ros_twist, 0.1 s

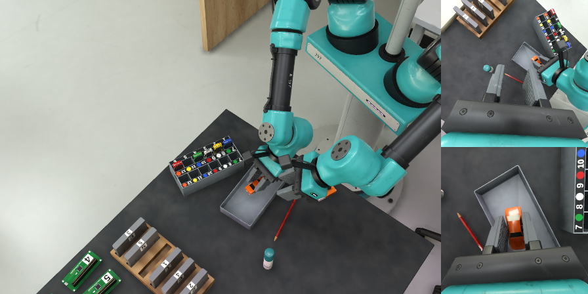R 672 155 77, 61 0 -80, 0 -100 1, 26. L 702 296 299, 47 -45 -76, -69 -72 0, 33. Camera 1121 681 1332, -29 -46 -84, -82 57 -3

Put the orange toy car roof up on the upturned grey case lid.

right_twist: {linear: {x: 0.000, y: -0.001, z: 0.000}, angular: {x: 0.00, y: 0.00, z: 0.00}}
right_gripper: {position: 0.000}
left_twist: {linear: {x: 0.000, y: -0.001, z: 0.000}, angular: {x: 0.00, y: 0.00, z: 0.00}}
left_gripper: {position: 0.033}
